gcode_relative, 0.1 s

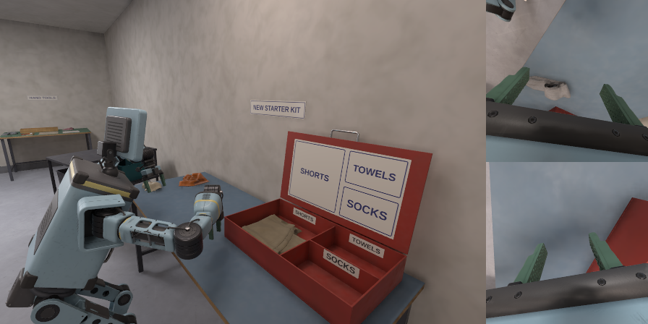R 501 -305 928, 2 -4 -100, 84 54 0, 66. L 383 183 1032, 15 -28 -95, 88 47 1, 110. Base. Camera -8 -1220 1561, 57 78 -26, 81 -59 1

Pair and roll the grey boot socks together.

M100 (base) 0.2 -7.6 0.0
